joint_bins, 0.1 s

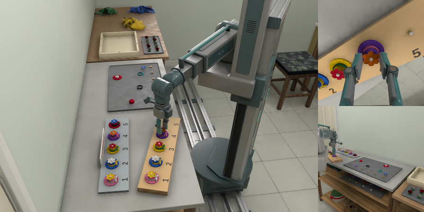R joints -75 83 47 47 0 -83 86, 197 530 68, 0 0 -100, -19 -98 0, 33. Torso joints 656. Base. Camera -261 1426 944, 38 -71 -59, -89 -46 0

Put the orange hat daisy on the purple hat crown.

128 127 128 128 128 129 128 4 128 128 128 128
